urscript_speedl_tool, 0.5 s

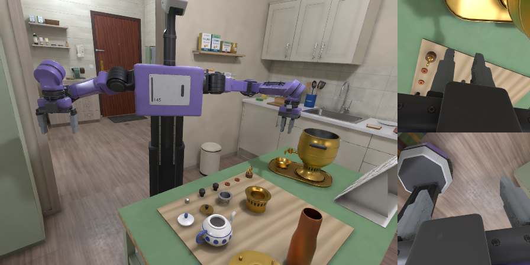R -517 293 756, 0 100 0, -98 0 -19, 94. L 471 322 1014, 1 100 0, 77 0 -64, 26. Base. Camera 578, 2 34 94, 100 -6 0

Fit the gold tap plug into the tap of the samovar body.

speedl(in_tool([0.000, 0.000, 0.000, 0.00, 0.00, 0.00]), a=5) # right
rq_move(0) # right
speedl(in_tool([-0.164, -0.090, 0.136, -0.01, 0.00, 0.24]), a=5) # left
rq_move(184) # left
set_base([0.000, 0.000, 0.000])
